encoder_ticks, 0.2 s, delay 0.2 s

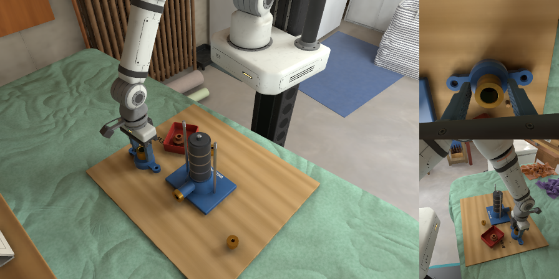R joints -12 51 102 0 27 0, 587 111 847, 0 0 -100, 20 -98 0, 50. Torso joints 591. Camera 814 734 1538, -43 -56 -71, -79 61 0
1912,2630,3204,2048,2359,2052,50,591

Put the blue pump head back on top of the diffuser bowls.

1912,2629,3203,2048,2360,2052,10,591
